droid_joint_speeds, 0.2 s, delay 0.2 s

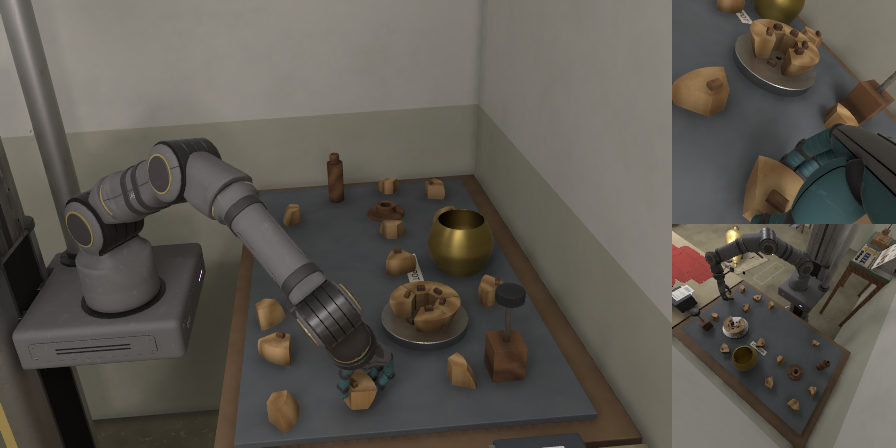R joints 36 53 -16 65 44 74 -86, 464 -279 50, -27 13 -95, 86 48 -17, 30, tips 13 16 105, 18 59 105, 3 59 105. Torso joints 460. Base. Camera 427 -1000 694, 2 89 -46, 100 -5 -5

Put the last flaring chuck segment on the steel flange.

[-0.24, -0.33, -0.26, 0.29, 0.16, -0.14, 0.43, 0.81, 0.000, 0.000, 0.000, 0.000, 0.000, 0.000, 0.000, 0.000, 0.000, -0.006, 0.000, 0.000, 0.00]
